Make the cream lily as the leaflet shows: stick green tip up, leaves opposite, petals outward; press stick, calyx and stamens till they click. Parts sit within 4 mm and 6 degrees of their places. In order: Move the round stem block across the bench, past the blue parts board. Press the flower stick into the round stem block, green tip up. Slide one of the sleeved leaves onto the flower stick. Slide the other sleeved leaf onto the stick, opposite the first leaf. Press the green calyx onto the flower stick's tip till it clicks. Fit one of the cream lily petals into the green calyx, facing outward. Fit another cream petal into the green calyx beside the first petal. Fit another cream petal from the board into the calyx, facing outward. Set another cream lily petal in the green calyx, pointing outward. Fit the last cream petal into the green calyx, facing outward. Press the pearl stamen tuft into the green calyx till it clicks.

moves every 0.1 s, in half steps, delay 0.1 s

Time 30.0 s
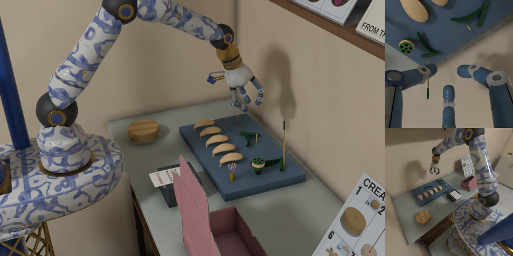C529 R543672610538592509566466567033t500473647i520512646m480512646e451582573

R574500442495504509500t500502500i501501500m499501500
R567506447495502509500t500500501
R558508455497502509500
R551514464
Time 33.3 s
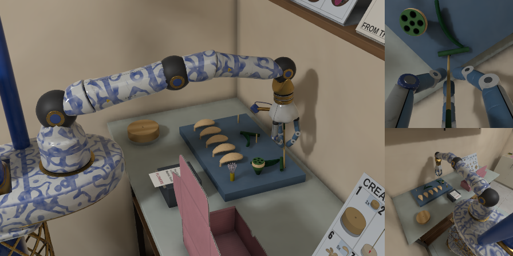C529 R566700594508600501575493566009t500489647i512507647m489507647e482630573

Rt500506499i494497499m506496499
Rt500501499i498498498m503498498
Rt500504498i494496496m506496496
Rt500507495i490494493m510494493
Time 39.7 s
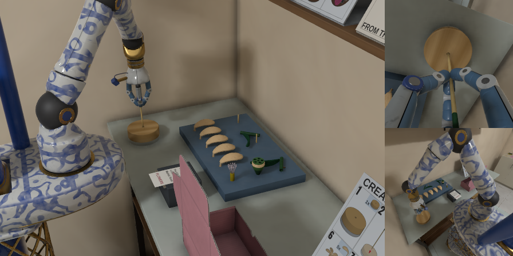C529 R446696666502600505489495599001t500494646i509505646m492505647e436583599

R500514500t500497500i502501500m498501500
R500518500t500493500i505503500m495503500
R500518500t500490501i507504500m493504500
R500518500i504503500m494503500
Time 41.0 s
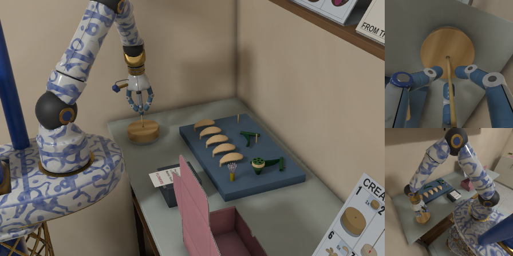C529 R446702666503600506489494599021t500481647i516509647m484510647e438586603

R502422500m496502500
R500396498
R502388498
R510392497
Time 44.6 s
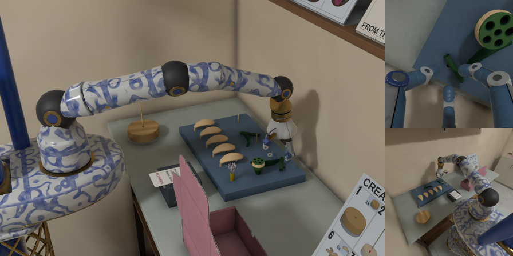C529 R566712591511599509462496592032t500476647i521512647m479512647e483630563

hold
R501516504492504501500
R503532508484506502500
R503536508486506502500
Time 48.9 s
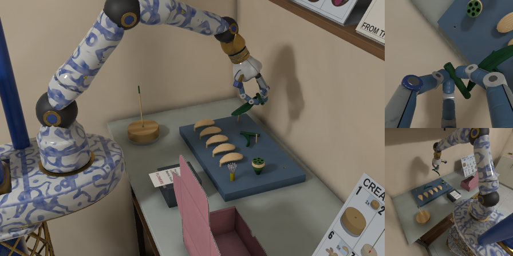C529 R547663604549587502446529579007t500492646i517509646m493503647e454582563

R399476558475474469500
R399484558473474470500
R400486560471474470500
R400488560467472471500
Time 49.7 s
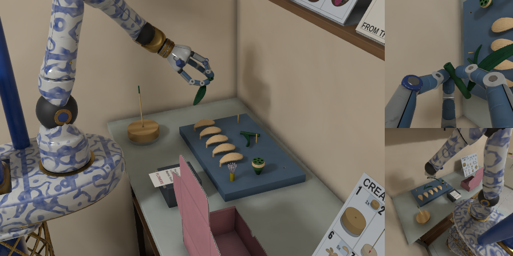C529 R505654629583556499447578533007t500492646i517509646m493503647e421568576

R402488559459470470500
R402490559459472468500e504514542
R402490559458472466500e508518551
R403494557456472466500
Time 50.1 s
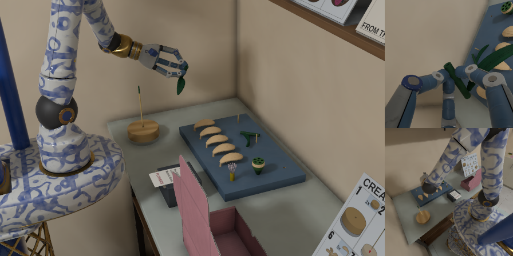C529 R484651642593536505464593498007t500492647i516509647m493503647e418569582

R401498557456472466500
R401506557458472464500
R403514557460474462500
R405522557467476467500
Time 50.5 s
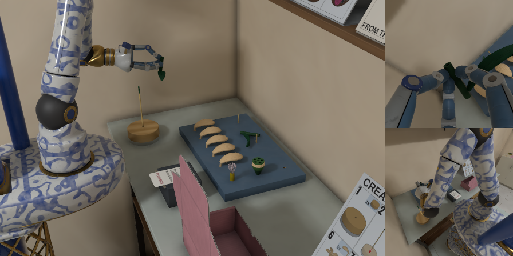C529 R465650653597517516489595470007t500492647i516509647m493503647e418574596

R409526554474476474500
R422528544485476484500e462534556
R442528533495478493500e463522538
R466534519i496497498m505498497e472522530
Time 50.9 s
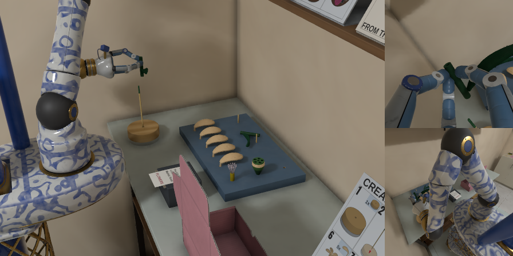C529 R444655665594501533515587454007t500492647i516509647m493503647e413584612

R489542506500496500500e478524530
R498530502e487516520
hold
hold
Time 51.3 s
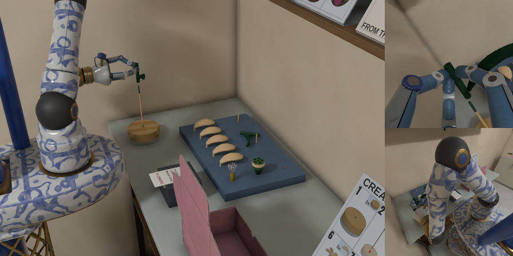C529 R441661667593501536517587454007t500492647i517509647m493503647e408588618

hold
R499510504500508500500e486512514
R497520509502514498500e474524526
R497522509502512498500e480526525
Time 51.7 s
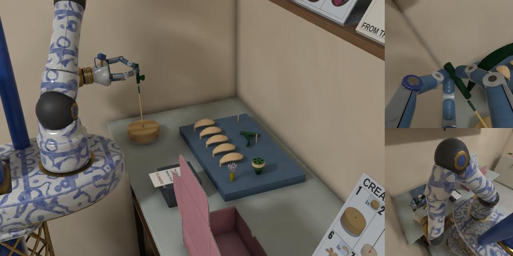C529 R441663667594501533515587454007t500492647i517509647m493503647e407589619

R499520504e491520518
R502520500e492514513
R500520500e490512512
R500512500e493506507
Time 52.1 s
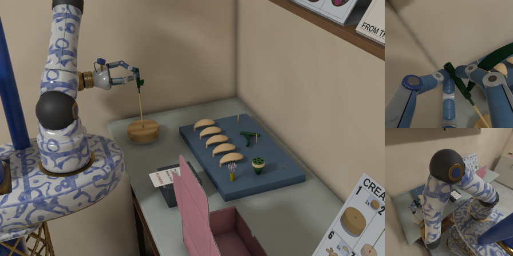C529 R441667668596500529514588454007t500492647i517509647m493503647e404594624

hold
hold
hold
R500524500
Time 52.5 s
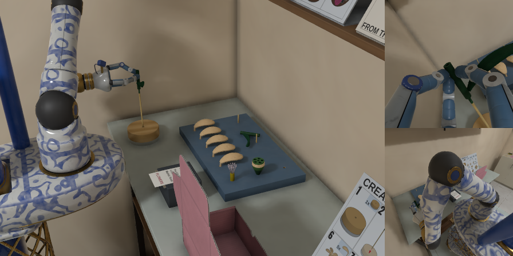C529 R441668668596500530514588454007t500492647i517509647m493503647e403594625

R500550500e486538528
R500564502e473548534
R500568500
R500570498
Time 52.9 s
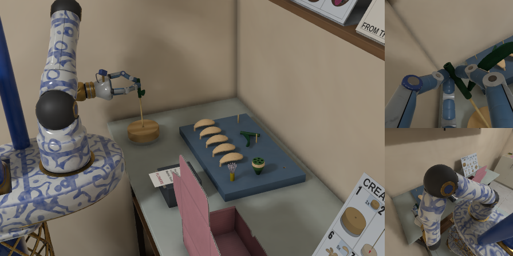C529 R441679668596500530515587454007t500492647i517509647m494503647e400601629

R500570500
R500570500
R502568500e486562526
R502560500e472550518
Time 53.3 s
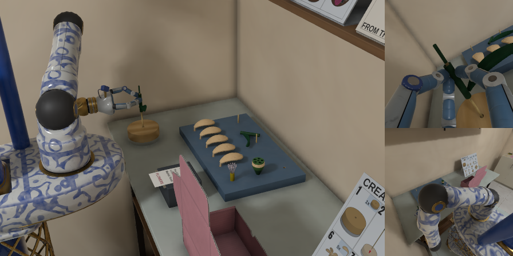C529 R441694669596500529514588454007t500492647i517509647m494503647e398614637

R500548500e478542513
R500536500e489532510
R502528500
R500526500
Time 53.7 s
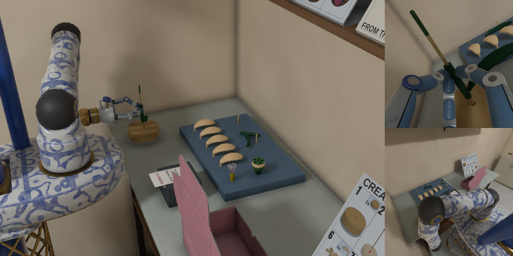C529 R441703669595500530515587454007t500492647i517509647m494503647e394624640

R500524498
R500514500
hold
R500500500
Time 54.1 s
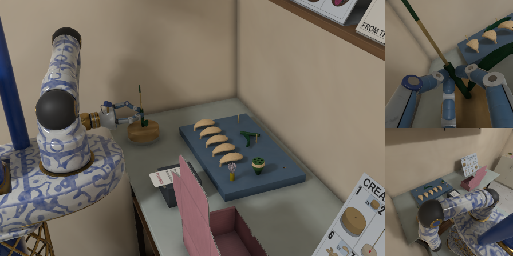C529 R442707669595500530514587454007t500492647i517509647m494503647e393628641

Ri495498498
hold
R500500500t500498499i497499498m500500498
R500502500t500490500i501501499m492505500
R500500500t500485500i504502500m487508500
Rt500487501i504503500m487508501
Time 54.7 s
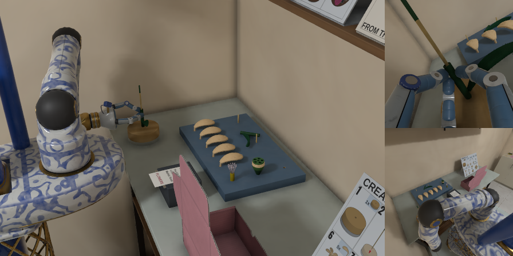C529 R441708669595500530514587454010t500489646i517510646m492504646e393628641

R493498497
R481498495i501501500
R458496488m499501500
R440490481500500502500e448488490
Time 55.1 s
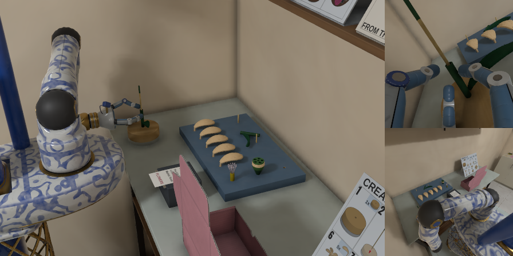C529 R440708668595500530514587454032t500476647i521512646m479512647e392628641

R432464468499500508500e450450477
R437434457498502516500e470408462
R454410452496504525500e506370445
R477402453493506533500
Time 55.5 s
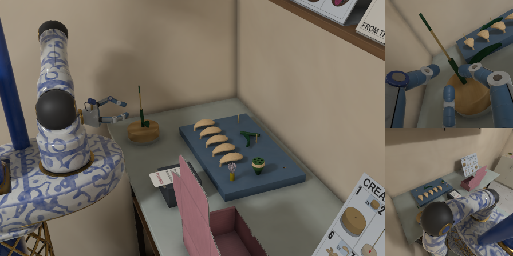C529 R428703663595505530511588453032t500476647i521512646m479512647e384618637

R524414458493508537500
R570438467496508539500
R600470481496510539500
R614494489496512539500
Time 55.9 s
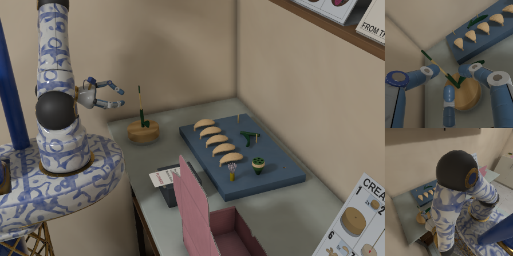C529 R428686654592529527488585449032t500476647i521512646m479512646e396589619

R616504495498512539500
R617506497500512540500
R617508497500512540500
R617508497502514538500
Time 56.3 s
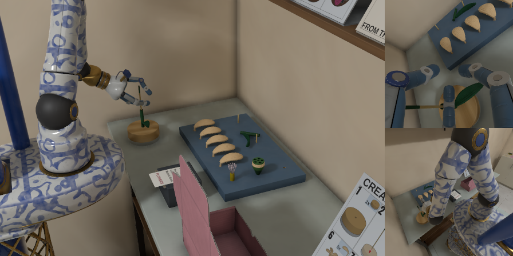C529 R454685652580557518458575449032t500476647i521512646m479512646e412578604

R617508497503514536500
R619508496503514536500
R619508496503514536500
R619508496505514534500
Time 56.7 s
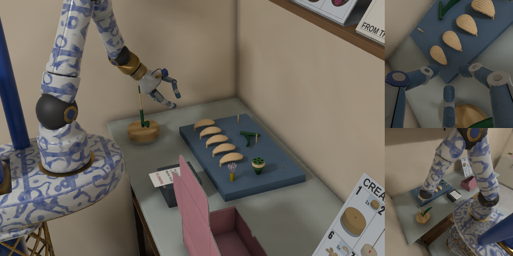C529 R479687651564576511435561455032t500476647i521512646m479512646e424576596

R617508497504514530500
R617510497504514528500
R617512497504516528500
R617512497504516528500
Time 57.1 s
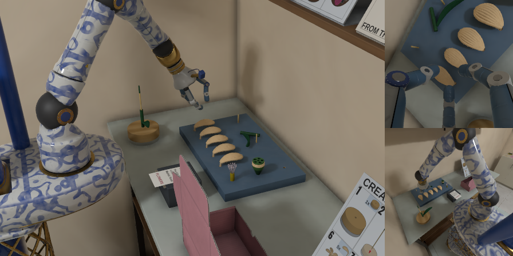C529 R501689650549587506421548463032t500476647i521512646m479512646e442583593

R617510497506514525500
R617512499505514521500
R615516499503514520500
R609526498503514520500
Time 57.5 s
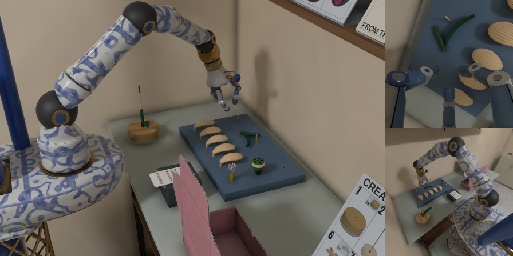C529 R528692649530595503408530475032t500476647i521512646m479512646e462599590

R589552497502512516500
R561578499501510510500
R531582501501506504500
R510568502
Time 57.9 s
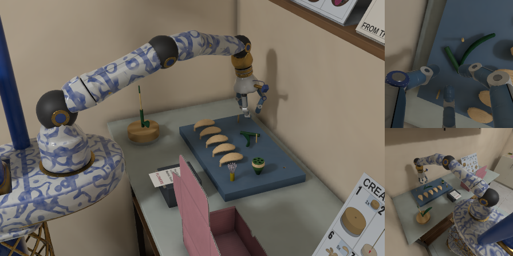C529 R546700648519598502403519483032t500476647i521512646m479512646e474626595

R500538502
hold
hold
hold
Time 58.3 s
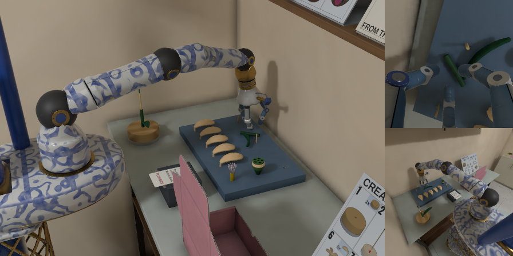C529 R548711648517598502403518485032t500476647i521512646m479512646e475633597

R502516500
R506532501500500502500
R506536501
R506532501
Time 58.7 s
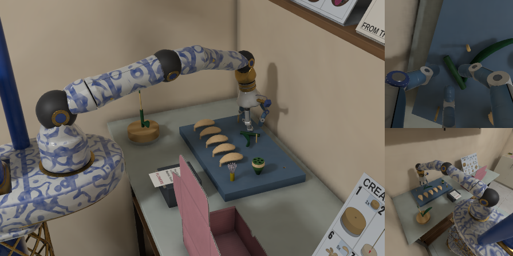C529 R548713648518598502403518485032t500476647i521512646m479512646e475636598

R504526501
R502526502
hold
hold
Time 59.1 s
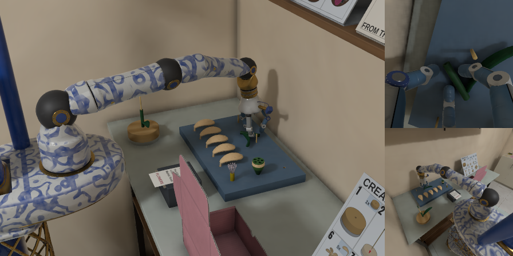C529 R549720649517599502403517485032t500476647i521512646m479512646e475643599

R502504500498500500500
hold
hold
R500502498m499500501
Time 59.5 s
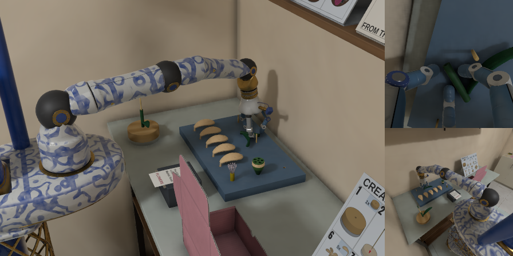C529 R550721649517599501403517484031t500476647i521512646m480512646e475645600

hold
Ri501500501m499500501
Rt500504500i499499501m501499501
Rt500506499i496498500m504498500
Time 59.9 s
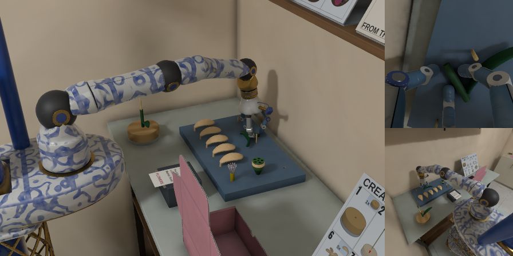C529 R549721649517599501403517484031t500476647i521512646m480512646e475644600

Rt500506500i496497500
Rt500505500i495497500m505498500
Rt500505500i496498500m504498500
Rt500505500i496498500m504498500
